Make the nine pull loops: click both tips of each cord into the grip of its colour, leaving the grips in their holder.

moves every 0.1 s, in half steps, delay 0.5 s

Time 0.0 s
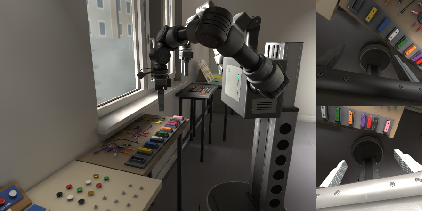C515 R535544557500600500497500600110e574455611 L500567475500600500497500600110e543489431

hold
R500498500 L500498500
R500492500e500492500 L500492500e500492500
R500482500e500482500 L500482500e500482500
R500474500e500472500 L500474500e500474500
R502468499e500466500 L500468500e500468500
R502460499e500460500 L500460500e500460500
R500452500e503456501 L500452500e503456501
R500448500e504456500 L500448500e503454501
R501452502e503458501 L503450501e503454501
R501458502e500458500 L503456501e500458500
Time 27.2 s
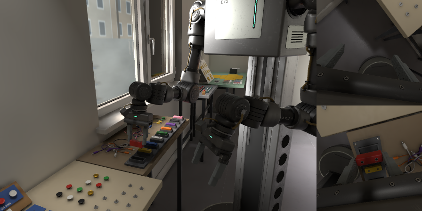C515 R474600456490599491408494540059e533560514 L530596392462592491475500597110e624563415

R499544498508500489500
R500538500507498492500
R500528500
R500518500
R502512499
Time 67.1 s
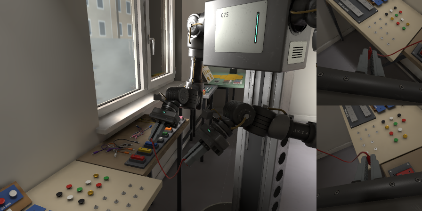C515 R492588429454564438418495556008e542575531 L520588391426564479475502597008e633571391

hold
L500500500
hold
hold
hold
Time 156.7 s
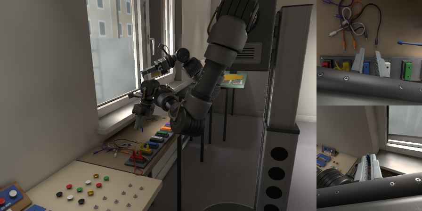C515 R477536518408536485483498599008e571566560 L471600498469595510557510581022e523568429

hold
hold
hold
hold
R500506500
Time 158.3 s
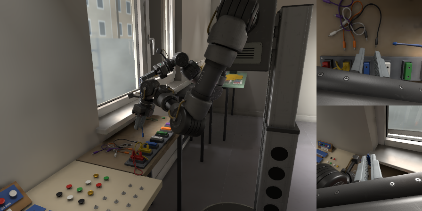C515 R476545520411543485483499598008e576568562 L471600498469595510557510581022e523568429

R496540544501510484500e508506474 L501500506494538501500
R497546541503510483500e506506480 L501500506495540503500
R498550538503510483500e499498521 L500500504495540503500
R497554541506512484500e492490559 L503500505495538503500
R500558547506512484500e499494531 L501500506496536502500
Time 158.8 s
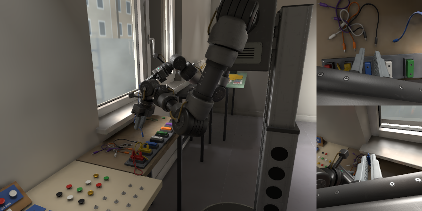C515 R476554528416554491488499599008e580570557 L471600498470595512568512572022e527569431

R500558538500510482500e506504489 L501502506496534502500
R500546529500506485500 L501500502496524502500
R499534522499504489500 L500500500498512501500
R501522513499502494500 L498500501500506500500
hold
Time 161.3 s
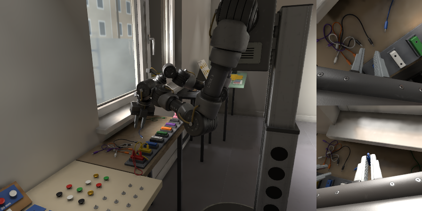C515 R476576548432573505504497600008e584571556 L472601504477595521595517525022e535572442

R497500495 L498502496
hold
L500500500
hold
hold
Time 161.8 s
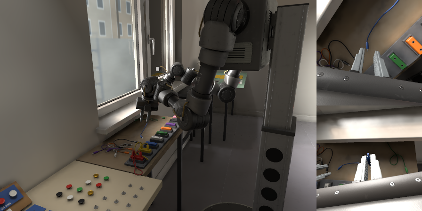C515 R489576567433573515519498598008e595571556 L478600524481595524598517510022e530571451

hold
hold
hold
hold
hold
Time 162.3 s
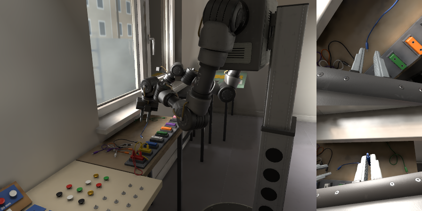C515 R488577566434573515519497598008e595571557 L477601523481595524598517511022e531571451

hold
hold
hold
hold
hold
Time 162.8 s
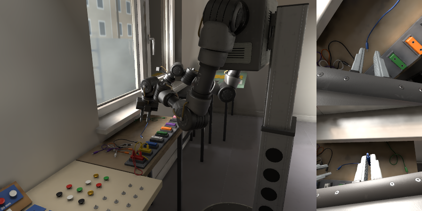C515 R488577566434573515519497598008e595571557 L477601523481595524598517511022e531571451

L498508501496496497500
L494520501492490493500
L489532501485482487500
L488542503481478482500
L486546504480474481500
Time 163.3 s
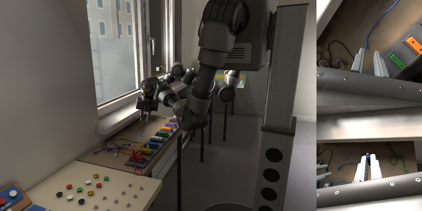C515 R488577566434573515519497598008e595571557 L477601523481595524598517511022e531571451

L487546501479474479500
L487544501480476481500
L487544501479478483500
L494540501483486488500
L498534501487492491500
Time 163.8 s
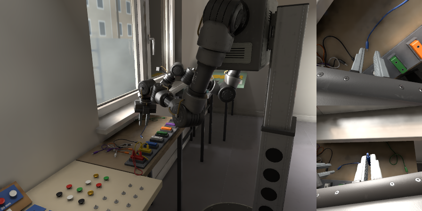C515 R488577566434573515519497598008e595571557 L475609523489599510597509523022e524568458

L500528500491498495500
L500518500493500499500
L502512499
hold
L498500501500500500500
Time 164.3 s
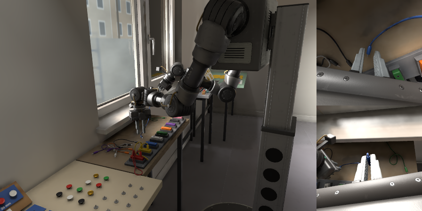C515 R488577566434573515519497598008e595571557 L472620524504600492592500540022e519562470

L498500501500500500478
hold
hold
hold
hold
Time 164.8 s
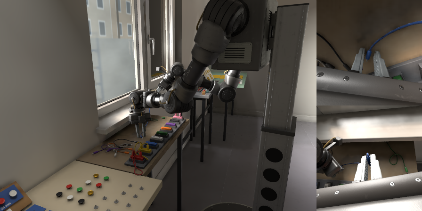C515 R488576566434573515519497598008e595571557 L472624524505599487591500540022e518560472

hold
hold
L500488500505500502500
L500472500511500504500
L502454499517498508500
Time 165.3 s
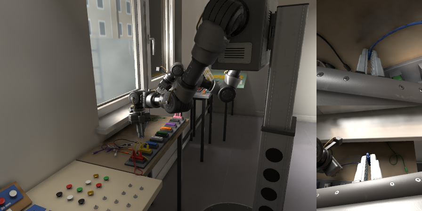C515 R488577566434573515519497598008e595571557 L472624524505599487591500540008e518560472

L505442497525496511500
L506432495529494515500
L510430493531490519500
L510428493530490521500
R504500498 L510430493529490524500
R517504494501500502500 L520440491529492524500
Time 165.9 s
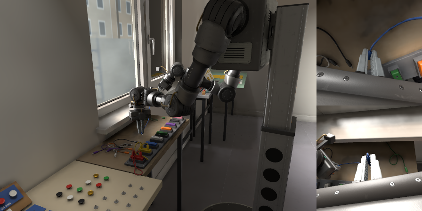C515 R488577566434573515519497598008e595571557 L472615524500600500591500542008e521565465

R537512489500498504500 L534452488530492521500
R565520478499496507500 L553466486532496521500
R588526472500494509500 L566478485533498520500
R598528468500494509500 L571484482535498519500
R599528467500494509500 L569484483536498521500e696498479
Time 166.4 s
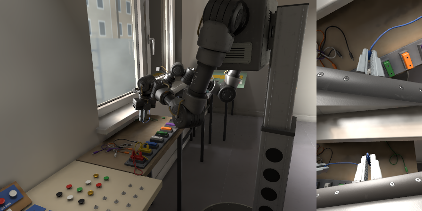C515 R490577565433573515519497598008e596571558 L476597522479594526587505550008e528571449

R596528469500494509500 L562484482532496521500e701482481
R587526473500494509500 L556486483526496519500e635474454
R559518479 L539490489521498512500e568482451
R530512488499496503500 L520496495e526492466
R509506496 L506500499504500500500
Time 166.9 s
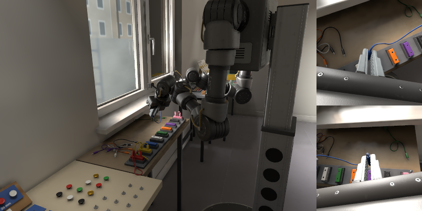C515 R512584558427568511515499599008e624574559 L492590517463577552584504554008e558575435

L501502502
hold
hold
hold
hold
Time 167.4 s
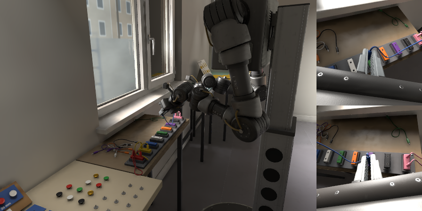C515 R526588554424564508511500599008e642571560 L501587515455564562583504556008e577571426

R499502503
hold
hold
hold
hold
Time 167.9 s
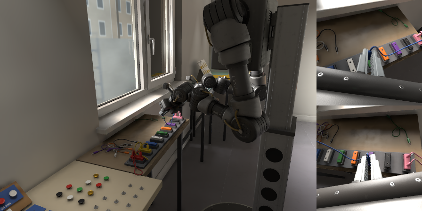C515 R526588554424564508511500599008e642571560 L501588515455564562583504556008e577571426

hold
hold
hold
B500500505
B500500515
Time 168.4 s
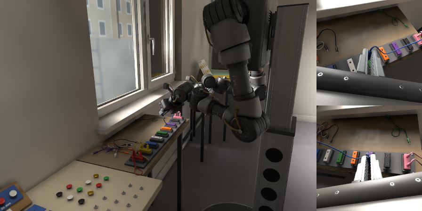C515 R526588554424564508511500599008e642571561 L501588515455564562583504556008e577571426

B500500530
R499500498 B500500543
L499500498 B500500554
R499500498 B500500563
R499500498 L499500498 B500500569
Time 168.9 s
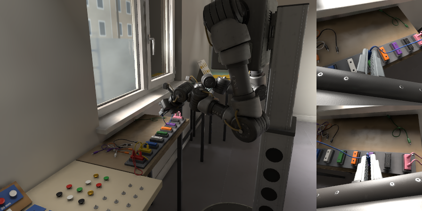C515 R524588553424564507509500600008e640571561 L500588513454564561582504558008e578571426

B500500572
B500500572
B500500570
B500500566
B500500560
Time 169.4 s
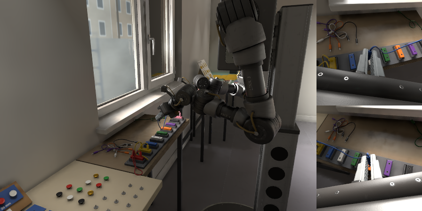C515 R510588535424564490488500599008e622571568 L495588491442564550567504574008e590571422

B500500549
B500500537
R501500502 B500500524
B500500511
L499500503
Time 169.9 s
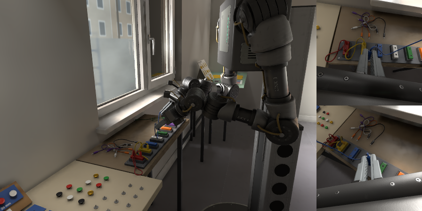C515 R499588510429564471462500593008e598571570 L495588463431564533546504589008e605571421

R501500502
hold
hold
hold
hold
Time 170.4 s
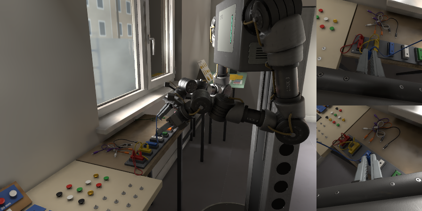C515 R497588501432564466455500589008e591571570 L497588455429564527539504592008e609571422

hold
hold
hold
hold
hold
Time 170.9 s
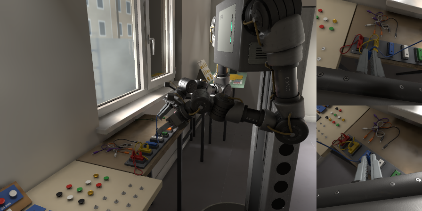C515 R497588502432564466455500589008e591571570 L497588455429564528539504592008e609571422

hold
hold
hold
R495506494498502505500 L494504496503502505500
R488514488498506514500 L487510495507506510500
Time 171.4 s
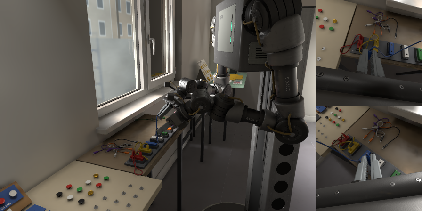C515 R497588502432564466455500589008e591571570 L497588455429564528539504592008e609571422

R478524482498512523500 L481516491512512516500
R471532476496516529500 L477522489516518519500
R468536475494520534500 L477524489519522522500
R469536477492520535500 L476522491519524522500
R472536478491520533500 L479518492516524519500
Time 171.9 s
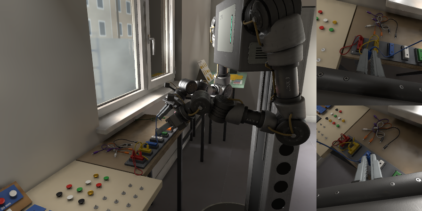C515 R496589501428561466457499590008e594572566 L495589455427561530540504591008e608572414

R474536477488520532500 L483516492512522516500
R474534477488520530500 L490510493510516511500
R476532478488518526500 L496506497505508506500
R484526485491512518500
R492522493494508511500
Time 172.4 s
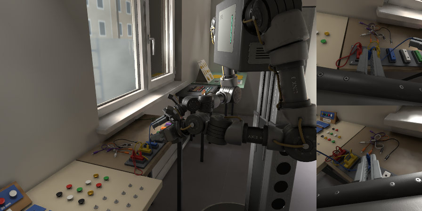C515 R488599494409536477473495596008e600573550 L489594453425541551556500583008e599570388

R496522497 L501498502500500500500
R499520498
R499516498 L499500498
R500512500
R500510500
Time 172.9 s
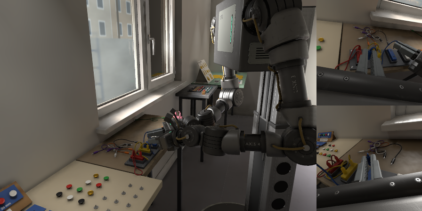C515 R483607490402514488487500599008e596574536 L488596452427534559562500578008e596569384

hold
hold
R500512500
R500520500
R500526500
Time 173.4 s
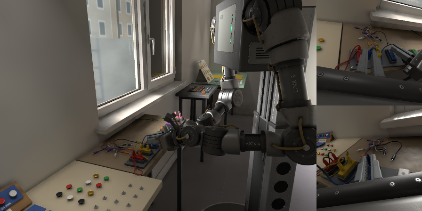C515 R483610489402513488488500599008e594574534 L488596452427534559563500578008e596569384

R500528500
R500524500
hold
hold
R500514500
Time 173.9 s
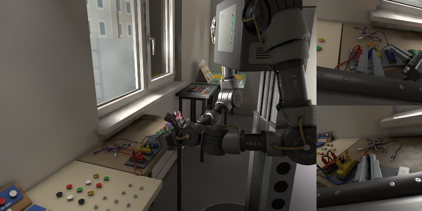C515 R483612489401512488488500599008e594574534 L488596452427534559563500578008e596569384

R500504500501498493514
R501502502501498493500
hold
hold
R502498499 L502500504
R512496501 L504504518502502504500
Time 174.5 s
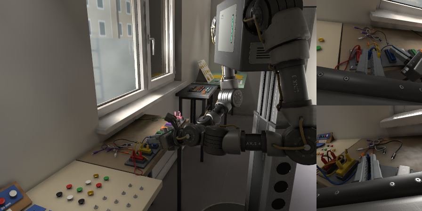C515 R483612489401511488488500599008e594574534 L488596452427534559562500578008e596569384

R521490503501500497500 L506510537503502505500
R525470506501500488500 L511514566506500508500
R522448505503500479500 L515518588508500512500
R510442507504498471500 L516522601510500513500
R496452511507494468500 L513526598512498512500
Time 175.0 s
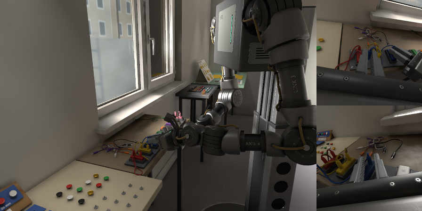C515 R483612489402514487487500599022e595574535 L488596452427534559563500578008e596569385

R484474514509490467500 L503528587511498510500
R480494518508488465500 L493530576509500509500
R479504521508486465500e452508525 L491528551505500506500
R480504523505486464500 L494524525502500504500
R480504523505486464500 L499522507
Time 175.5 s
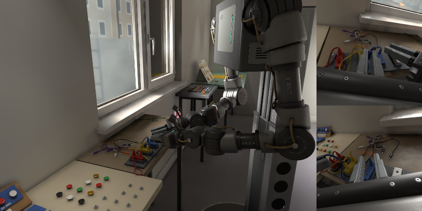C515 R488601491406531487486500599022e602573538 L491600473424522561563500578008e598573403

R480504523505488463500 L500520500
R481504525505492463500 L499516498
R481502525504494465500 L499512498
R490500516502496477500
hold
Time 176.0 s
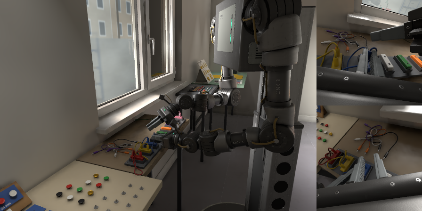C515 R482600496422560480474499597022e590575544 L490608487423514562563500578008e594574414

hold
hold
L500512500
L500520500
R498502501 L500526500
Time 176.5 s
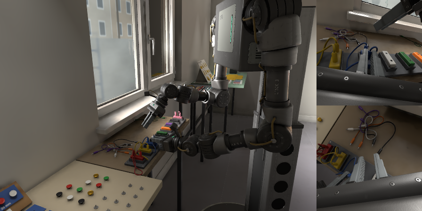C515 R478600502443579478469504595022e580575542 L490610487423513562563500578008e593574414

R498502501 L500528500
hold
L500524500
hold
hold
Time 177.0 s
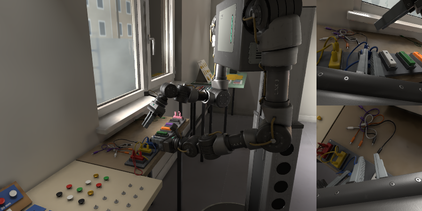C515 R478600501442579478468504595022e580575542 L490612487423512562563500578008e592574414

L500514500
L500504500497500493514
L502502499
hold
hold
R500500500 L501498497
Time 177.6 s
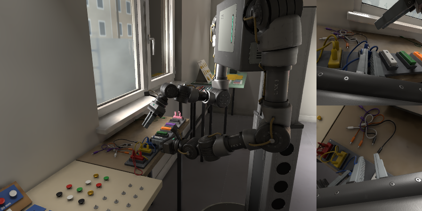C515 R479600501442579478468504595022e580575542 L490612487422511562562500578008e592575414

R495500504502500495500 L507496492
R490502511505502487500 L516490486496500497500
R483500521510504478500 L519470484491500491500
R481500526512504470500 L517448483488500484500
R480500529513504467500 L505442482485496476500
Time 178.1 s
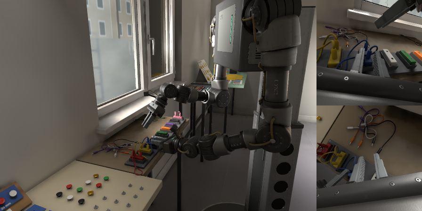C515 R478600502442579478468504595022e580575542 L490612487423514562562500578022e593575414

R481500526512504468500 L492452477482492471500
R485498520509504476500 L481472469484488470500
R492498511505502487500 L476494463486484469500
L473502457488482470500
L473504457490480469500
